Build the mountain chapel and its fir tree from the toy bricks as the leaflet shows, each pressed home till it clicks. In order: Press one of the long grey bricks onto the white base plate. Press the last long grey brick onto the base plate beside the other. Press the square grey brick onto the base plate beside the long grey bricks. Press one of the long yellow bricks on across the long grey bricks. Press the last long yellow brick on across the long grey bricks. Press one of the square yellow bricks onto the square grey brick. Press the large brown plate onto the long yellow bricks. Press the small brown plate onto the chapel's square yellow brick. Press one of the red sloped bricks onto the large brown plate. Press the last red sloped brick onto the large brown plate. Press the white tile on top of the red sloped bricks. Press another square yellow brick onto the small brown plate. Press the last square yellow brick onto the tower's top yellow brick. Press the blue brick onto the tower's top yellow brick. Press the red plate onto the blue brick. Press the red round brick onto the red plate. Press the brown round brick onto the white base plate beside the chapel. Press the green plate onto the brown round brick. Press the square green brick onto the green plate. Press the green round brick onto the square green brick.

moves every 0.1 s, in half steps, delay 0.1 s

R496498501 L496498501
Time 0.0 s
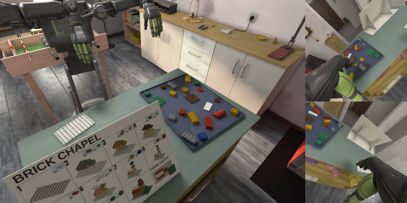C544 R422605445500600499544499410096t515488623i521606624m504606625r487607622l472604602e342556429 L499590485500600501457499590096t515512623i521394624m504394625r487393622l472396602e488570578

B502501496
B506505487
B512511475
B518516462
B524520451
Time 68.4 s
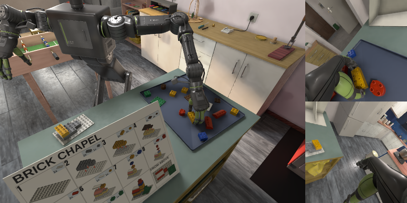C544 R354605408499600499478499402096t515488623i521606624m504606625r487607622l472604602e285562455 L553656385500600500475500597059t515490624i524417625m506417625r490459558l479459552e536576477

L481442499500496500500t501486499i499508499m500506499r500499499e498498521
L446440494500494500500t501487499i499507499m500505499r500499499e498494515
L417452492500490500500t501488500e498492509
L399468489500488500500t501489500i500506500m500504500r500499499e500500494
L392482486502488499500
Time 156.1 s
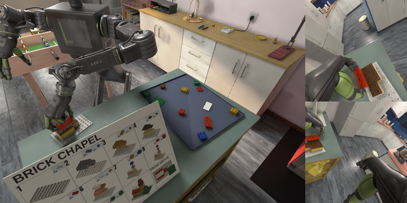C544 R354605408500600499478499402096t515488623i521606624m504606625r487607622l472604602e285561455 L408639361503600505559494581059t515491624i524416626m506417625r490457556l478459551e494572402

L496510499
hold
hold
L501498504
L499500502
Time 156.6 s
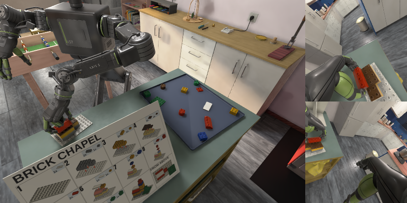C544 R354605408500600499478499402096t515488623i521606624m504606625r487607622l472604602e285561455 L407641360503600504561494579059t515491624i524416626m506417625r490457556l478459551e492573400

L499506498498500501500
L499506498
L500504500
L501504502499500498500
L501508502
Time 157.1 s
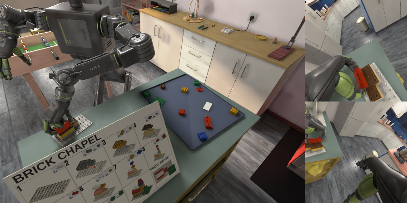C544 R354605408500600499478499402096t515488623i521606624m504606625r487607622l472604602e285561455 L407643360503600504561495579059t515491624i524416626m506417625r490457556l478459551e492574400

L499506502
hold
hold
L501500502t502487499m500507499
L501494504
hold
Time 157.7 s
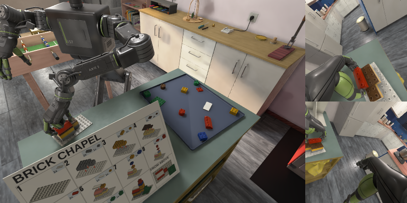C544 R354605408500600499478499402096t515488623i521606624m504606625r487607622l472604602e285561455 L407643360504600504561495579059t516491624i524416626m506417625r490457556l478459551e491575400

L499496502
L499498502498500499500
Lt500486499m500508499
L499504502
L501508502
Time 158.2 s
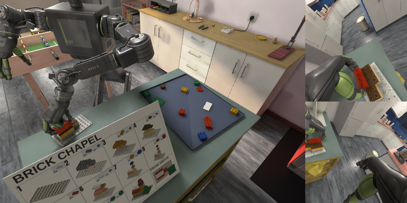C544 R354605408500600499478499402096t515488623i521606624m504606625r487607622l472604602e285561455 L407643360505600503561495579059t516491624i524416626m507417625r490457556l478459551e491574400

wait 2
L501500504t500493500i499503500m500504500
L501498504t500501500i500501500m500501500
L501496502t500502500i500498500m500498500
L501494502t500504500i500496500m500496500
L503478503495500505500t500503500i500495500m500496500
L501466504488502510500i500497500m500497500
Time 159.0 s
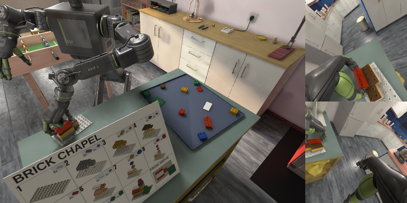C544 R354605408500600500478499402096t515488623i521606624m504606625r487607622l472604602e285561455 L406643360505600503561495579064t516493624i524414626m507415626r490457556l478459551e491575400

L496468495483500515500m500498500r500501502l500500503
L488478487482500517500t499500500r500502506l500501503
L481488476481500516500r500501504l501502506
L475492470485500513500r500501503e488508493
L477496475491500507500r500500502l500500503e483506490
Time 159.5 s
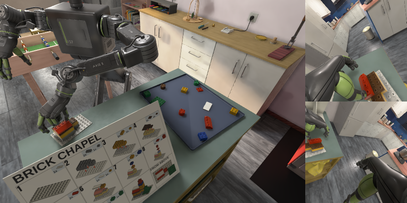C544 R354605408500600499478499402096t515488623i521606624m504606625r487607622l472604602e285561455 L404637356492599488560514578069t516495624i524412626m507411626r490459561l478460555e495577402

L486500487497500503500l500500502e488506493
L495506495r500500502l500500502
L500512500r500500502
L502518501r500500502
L502524501r500500502
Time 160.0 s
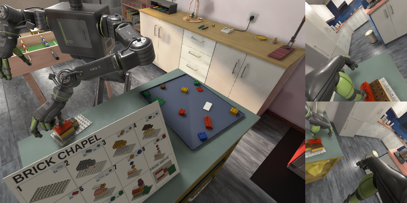C544 R354605408500600499478499402096t515488623i521606624m504606625r487607622l472604602e285561455 L400638352488598485560519578068t515495624i524412626m507411626r490459563l478460559e492578400

L502534501
L502540501
L504540501r500501501
hold
hold
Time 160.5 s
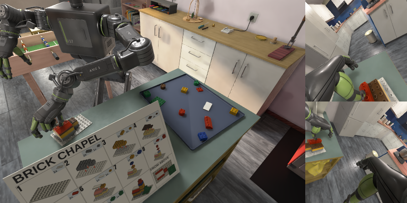C544 R354605409500600499478499402096t515488623i521606624m504606625r487607622l472604602e285561455 L399639352488598485560519578068t513494624i524412626m507411626r490459565l478460559e491579400

L506516498t502502501
L508494500
L506486498t502503501
L504484501t501502500
Lt500500499
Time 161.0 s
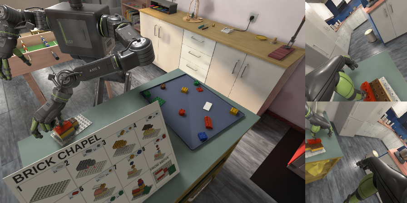C544 R354605407500600500478500402096t515488623i521606624m504606625r487607622l472604602e285561455 L400638352489598486560518578069t515496625i524412626m507411626r490460566l478460559e492578400

L503496503
L502504501t499499500
L501510502
L501516502e493506498
L501518502e495504497
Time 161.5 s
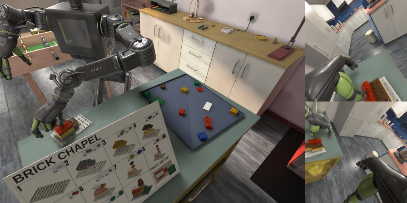C544 R354605408500600499478499402096t515488623i521606624m504606625r487607622l472604602e285561455 L401639352488598485560519578069t515496624i524412626m507411626r490460566l478460559e493579400

L502528501t500499500
L502536501
L502538501t501499500
hold
Lt504499501
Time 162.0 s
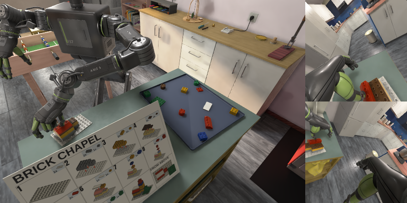C544 R354605408500600499478499402096t515488623i521606624m504606625r487607622l472604602e285561455 L400639352489598485560519578069t512495624i524412626m507411626r490460566l478460559e492579400

hold
L506532498
L506514498t505499502
L506494498t505499502
L502470499t505500501
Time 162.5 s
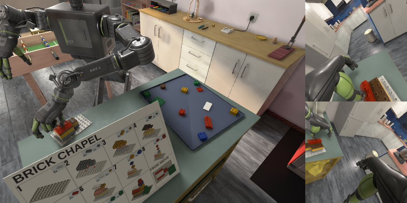C544 R354605408500600499478499402096t515488623i521606624m504606625r487607622l472604602e285561455 L401639352490599487560517578068t514494624i524412626m507411626r490460566l478460559e492578400

L507448502t502503500i500497500m500497500
L538444510498498501500t498503499
L571456516500494500500t497503499e556472536
L592474518502490499500
L603490519501490498500
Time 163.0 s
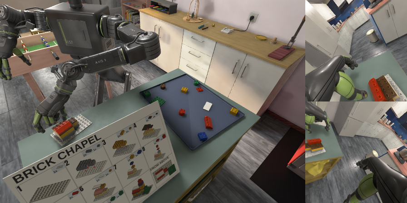C544 R353605408500600499478499402096t515488623i521606624m504606625r487607622l472604602e285561455 L409629353489598485558518579073t516497625i524409626m507409626r490460566l478460559e500573405

L607500518503490497500
L604502517504492499500
L603504519504492499500
L603504519503490497500
L603504519503490497500e550510575
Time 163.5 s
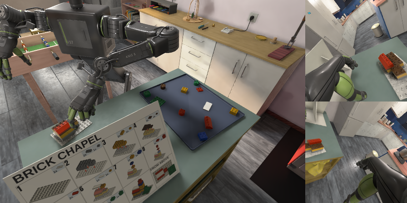C544 R354605408500600500478499402096t515488623i521606624m504606625r487607622l472604602e285561455 L438629357492599487551516585074t515498624i524409626m507409626r490460566l478460559e520575423

L605504518503490497500e545510579
L602504517503490497500
L602506517503490497500
L602502517504490499500
L605504518504490499500
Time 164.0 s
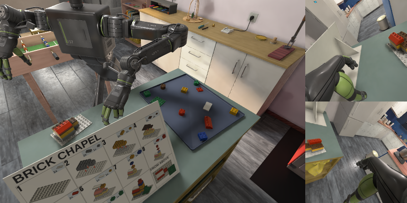C544 R354605408500600500478499402096t515488623i521606624m504606625r487607622l472604602e285561455 L467631362495599489543512589074t515498624i524409626m507409626r490460566l478460559e532579444

L605504518503490497500
L603506519503490497500
L601506520503490497500e505522555
L603504519501490498500e504522551
L602504517502492499500
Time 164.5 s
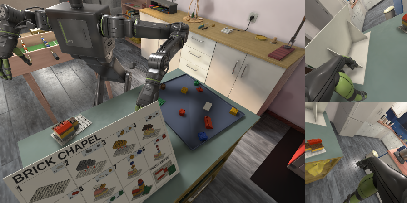C544 R354605408500600499478499402096t515488623i521606624m504606625r487607622l472604602e285561455 L496633366497600492534508594074t515498624i524409626m507409626r490460566l478460559e536584462

L603508519504490499500
L603508519503490497500
L603506519503490497500
L602506517504490499500
L602506517504490499500e499512504
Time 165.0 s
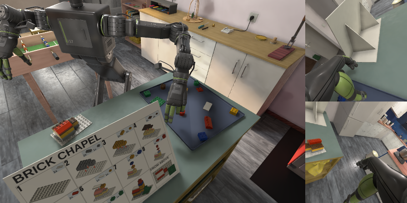C544 R354605408500600499478499402096t515488623i521606624m504606625r487607622l472604602e285561455 L525635371498600495526506596074t515498624i524409626m507409626r490460566l478460559e536586472

L602508517503490497500
L603508519503490497500
L599512518504492499500
L594518515504492499500
L585528516503492497500
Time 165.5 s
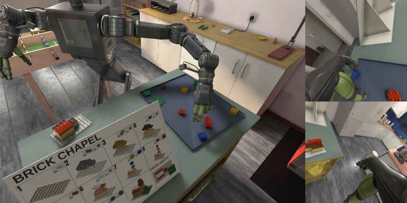C544 R354605408500600499478499402096t515488623i521606624m504606625r487607622l472604602e285561455 L553638375499600498517502598074t515498624i524409626m507409626r490460566l478460559e536587471

L574538513501492498500
L550544509
L524540506500496500500
L507522504
hold
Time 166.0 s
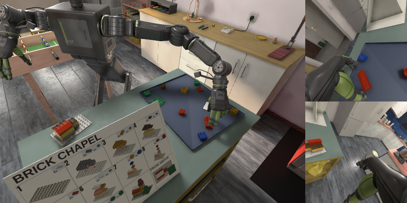C544 R354605408500600499478499402096t515488623i521606624m504606625r487607622l472604602e285561455 L570649378499600500512501599074t515498624i524409626m507409626r490460566l478460559e536586463

hold
L496510499
L495522497501502498500
L497524497
L498522501500500500500t500495500i500504500m500505500
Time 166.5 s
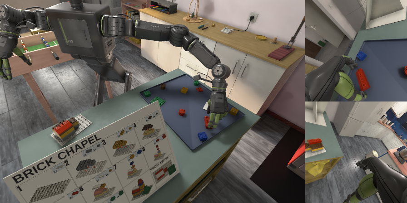C544 R354605408500600499478499402096t515488623i521606624m504606625r487607622l472604602e285561455 L570653377500600500512500599074t515498624i524409626m507409626r490460566l478460559e536586462

L499512502i500509500
L498502501t500495500
Lt500495500i500503500m500505500
L497498503i500502500
Lt500487500i499506500m499506499r500500499
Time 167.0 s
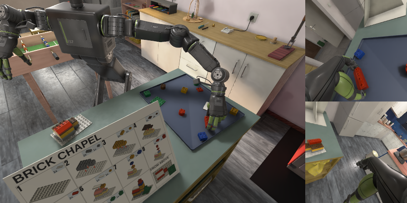C544 R354605408500600499478499402096t515488623i521606624m504606625r487607622l472604602e285561455 L571656377500600500512500599063t515493624i524416626m507414626r490460566l478460559e536586460

Lt501473496i499515498m499512497r500500497l500500498
Lt502465493i498519497m499516496l501500497
Lt502469495i499517498m500514497r500500497
L499492502t502474496i499515498m500513498r500500497l501499498
L498470501t502481498i499511499m500510499r500500497l500500498
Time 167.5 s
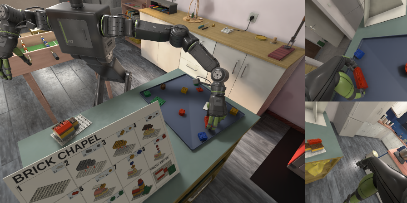C544 R354605408500600499478499402096t515488623i521606624m504606625r487607622l472604602e285561455 L570656377500600500512500599058t515490624i524417625m506417625r490460563l479460557e536586460

L494446502500502500500t501485498i499509499m500507499r500500497l500500498
L474436505500514500500t501489499i499507499m500505499r500500497l500500498
L456440506500526500500t500492500i500505500m500504500l500499498
L443454505500532500500t501492500m500503500r500499498l500499498
L437470505500536500500
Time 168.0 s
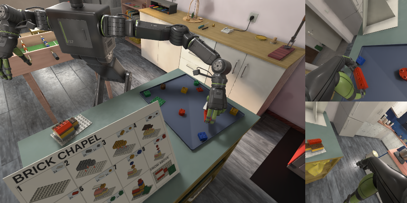C544 R354605408500600499478499402096t515488623i521606624m504606625r487607622l472604602e285561455 L566644378500600500522500598059t515491624i524417625m506417625r490460559l479460553e536586464

L435482506500538500500t501488499i499507499m500505499r500499499l500499499
L435486506500538500500t501483498i499509499m500507498r499499499
L437490505500538500500l500499499
L437492505501538502500t501484499m500506499r500499499
L435492506501538502500t500486500i499507500r500499499
